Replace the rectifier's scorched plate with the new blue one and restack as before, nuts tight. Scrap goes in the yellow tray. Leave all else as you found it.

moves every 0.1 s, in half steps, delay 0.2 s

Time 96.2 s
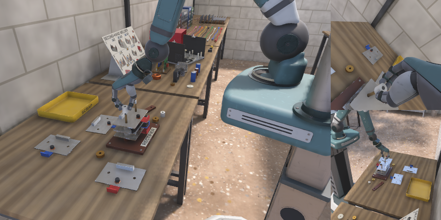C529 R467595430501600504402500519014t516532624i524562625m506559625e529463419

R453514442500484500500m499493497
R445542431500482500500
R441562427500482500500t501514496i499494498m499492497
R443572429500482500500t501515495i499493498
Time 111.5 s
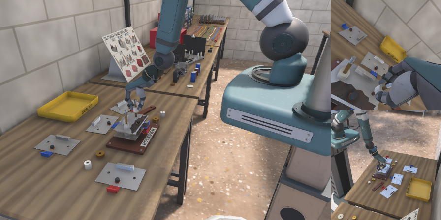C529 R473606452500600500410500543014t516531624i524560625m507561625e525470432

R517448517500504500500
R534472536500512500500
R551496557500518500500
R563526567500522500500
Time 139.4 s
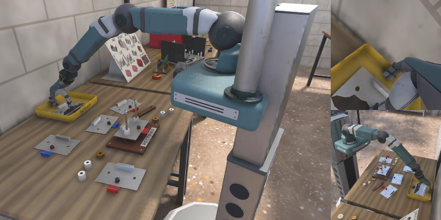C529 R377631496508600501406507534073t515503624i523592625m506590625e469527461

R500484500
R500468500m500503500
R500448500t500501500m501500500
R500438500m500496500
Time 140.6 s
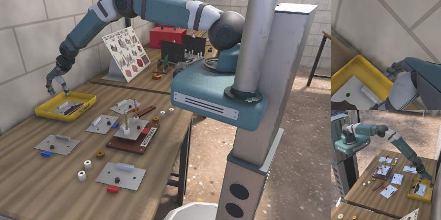C529 R377616496508600501406507534075t515502624i523592625m507592625e470514460

B478500500
B462500500
B450500499
B442500499
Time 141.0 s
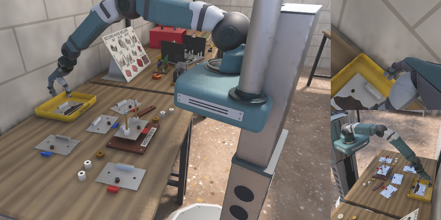C529 R381617493508600501406508534075t515502624i523592625m507592625e473514458

B442500499
B446500500
B456500500
R498502502 B470500500
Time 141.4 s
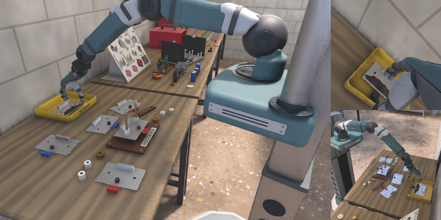C529 R401616480508600501406507534075t515502624i523592625m507592625e492514446

B486500500
hold
hold
hold
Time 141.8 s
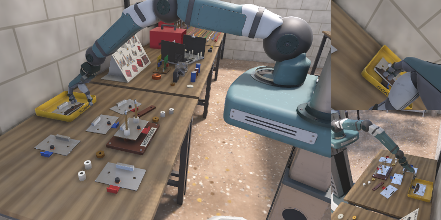C529 R411616474508600501406507534075t515502624i523592625m507592625e503515438

hold
hold
hold
R500486500
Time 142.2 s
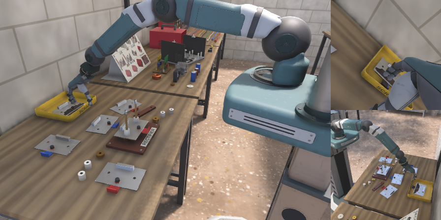C529 R410616475508600501406507534075t515502624i523592625m507592625e503515439

R500470498
R500456492502496500500
R499456482504492500500
R494470460508482502500
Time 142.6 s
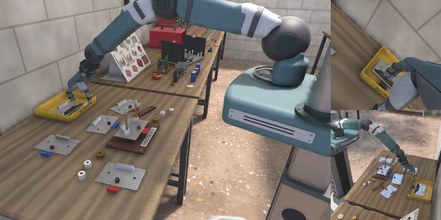C529 R410612474508600501406507534075t515502624i523592625m507592625e503512438

R491492437512474503500
R488510417514470503500
R485518405512468503500
R485526395512468503500
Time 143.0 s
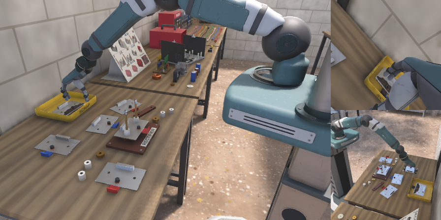C529 R409608465506599509402504521075t515502624i523592625m507592625e504505434

R485532393510470502500
R485534397508474502500
R485534405508476502500
R490542427506480502500
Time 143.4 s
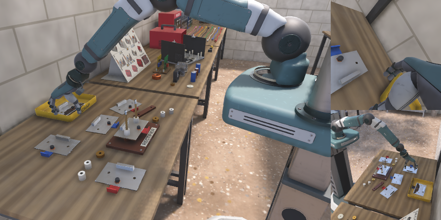C529 R405613445501598518400501499075t515502624i523592625m507592625e501505425

R494552452504488502500
R497548476
R498538490500498500500
R500520496
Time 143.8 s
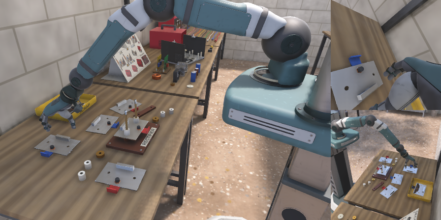C529 R403623432497598521401500487075t515502624i523592625m507592625e498511419

hold
R500500500
hold
R500502500
R502512502
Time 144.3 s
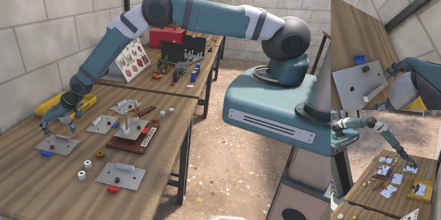C529 R403626431497598521401500487075t515502624i523592625m507592625e497515418

R504524502
R502528502
R500524502
R500514500
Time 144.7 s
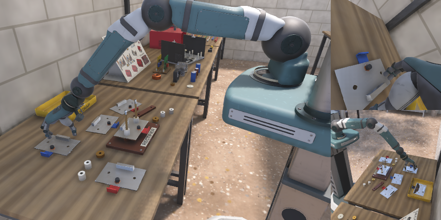C529 R403629431498598521401500487075t515502624i523592625m507592625e497517418

hold
hold
hold
Rt500504500i500495500m500495500
hold
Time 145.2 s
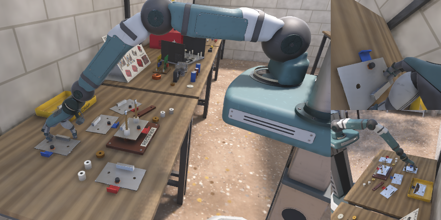C529 R403632431497598521401500487075t515502624i523592625m507592625e496519418

Rt500504500i500495500m500495500
Rt500504500i501495500m500495500
Rt500504500i501495500m500495500
Rt500504500i500495500m500495500
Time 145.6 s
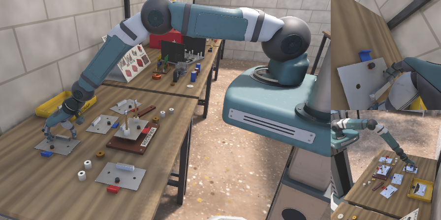C529 R403632431497598521401500487066t515506624i523587625m506586625e496519418

Rt500504500i500495500m500495500
Rt500504500i500495500m500501500
R502502502t500504500i500495500m500502500
Rt500504500i500495500
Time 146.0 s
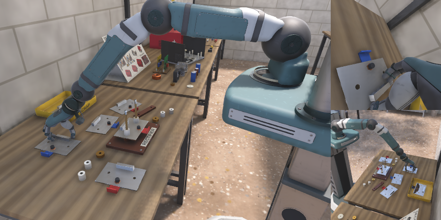C529 R403632431497598521401500487056t515510624i524582625m506581625e496519418

Rt500504500i500495500
Rt500504500i500495500
Rt500504500i500495500
Rt501504500i500495500
Rt501504500i500495500
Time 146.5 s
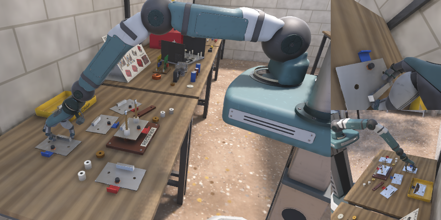C529 R403632431497598521401500487051t515514624i524577625m506583625e496519418

Rt501504500i500495500
Rt501505500i500495500
Ri500495500
Rt501505500i500494500
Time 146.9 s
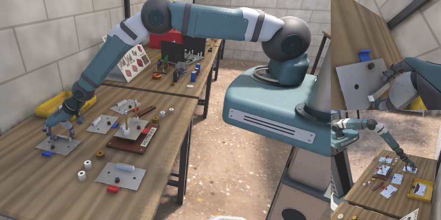C529 R403632431497598521401500487047t514517625i524573626m506583625e496519418

Rt501505500i500494500
Rt501505500i500494500
Rt501506499i500494499
Rt502506499i500493499
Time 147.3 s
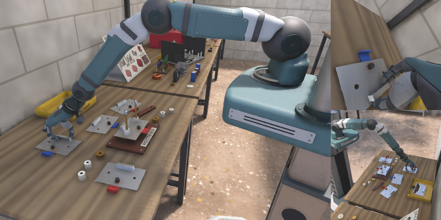C529 R403632431497598521401500487042t514519625i524568626m506583625e496519418

Rt502506500i500494500
hold
Rt501505500i500495500
Rt501506499i500494499
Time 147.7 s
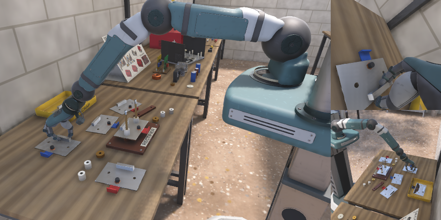C529 R403632431497598521401500487034t514523624i524561625m506583625e496519418

Rt501507499i500494499
Ri500494500
Ri499494500
Rt501505500i499494499
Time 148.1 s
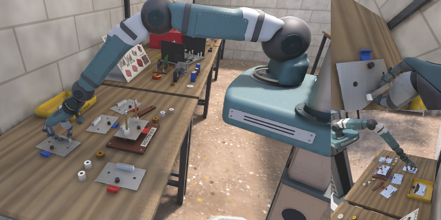C529 R403632431497598521401500487029t514526625i524557626m506583625e496519418

Rt502505500
Rt502506500
Rt502508499
Rt502508499
Rt502509499
